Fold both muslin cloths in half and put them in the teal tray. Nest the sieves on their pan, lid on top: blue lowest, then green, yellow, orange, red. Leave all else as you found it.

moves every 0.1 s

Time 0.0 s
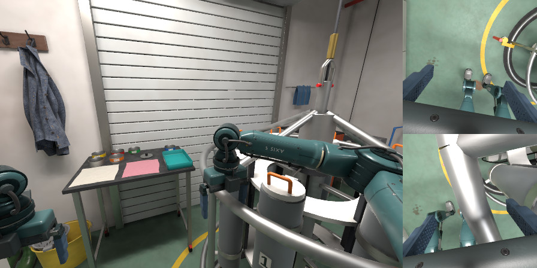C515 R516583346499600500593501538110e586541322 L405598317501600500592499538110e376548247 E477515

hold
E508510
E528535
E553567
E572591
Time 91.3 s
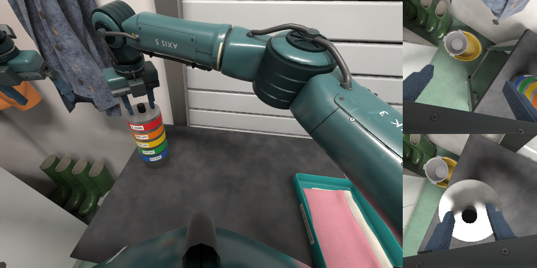C543 R456568346488597521587500549050e531524305 L394560347496597524599500517110e372531267 E500543

R500497500
R500492500
R500484500
R500475500
R503468499
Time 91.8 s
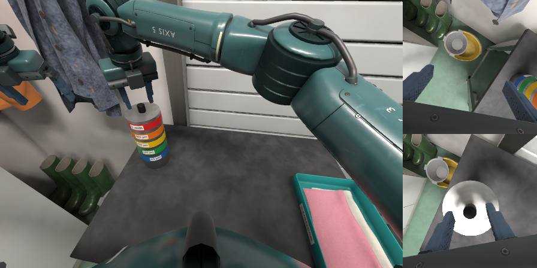C543 R456561346488597521587500549050e529521303 L394560347496597524599500517110e372531267 E500543

R509465497
R522473494500500500540
R539489488500500500540
R551500484500500501540
R554505483499500501540
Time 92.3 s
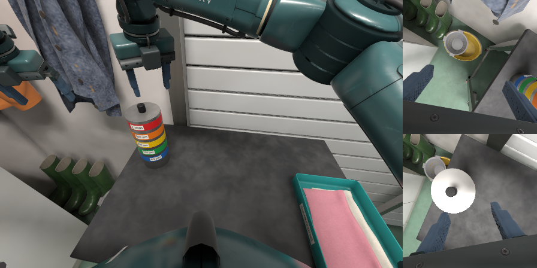C543 R471550341488597522587500549070e547515306 L394560347496597524599500517110e372531267 E500543

R551506483499500500540e557500502
R545506485
R536504488499500499500
R525504492
R514503496
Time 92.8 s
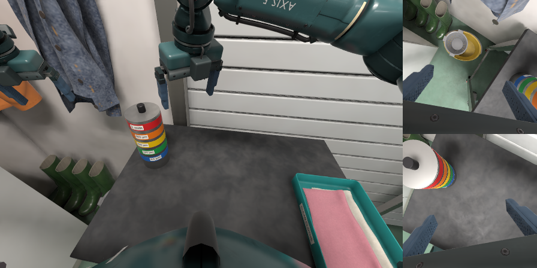C543 R493553334488597522587500549110e571516305 L394560347496597524599500517110e372531267 E500543

hold
R501500499
hold
hold
hold
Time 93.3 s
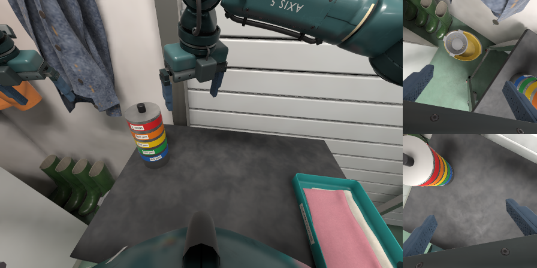C543 R494553333488597521587500549110e572516305 L394560347496597524599500517110e372531267 E500543

hold
hold
hold
hold
hold
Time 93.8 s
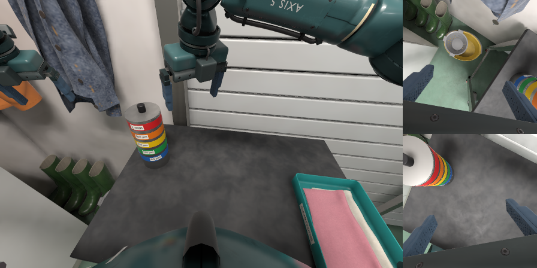C543 R494553333488597521587500549110e572516305 L394560347496597524599500517110e372531267 E500543

done
